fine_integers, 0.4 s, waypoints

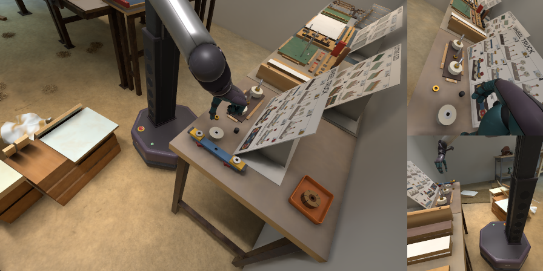R 532 -166 972, 0 0 -100, 18 98 0, 63, tips 15 8 125, 24 85 125, 7 86 126, -10 40 66, -21 39 60. Base. Camera 790 -553 1412, -39 49 -78, 62 77 17
53226,-16566,97207,-2806,-31289,29,6290,1542,772,12455,2352,8543,12536,667,8581,12565,-1007,4030,6588,-2128,3943,5980,0,0,0

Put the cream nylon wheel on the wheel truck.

52223,-15246,91101,-9511,-29934,-84,6977,1543,472,12455,2352,8943,12536,667,8981,12565,-1011,4037,6550,-2173,3938,5914,-40,0,0
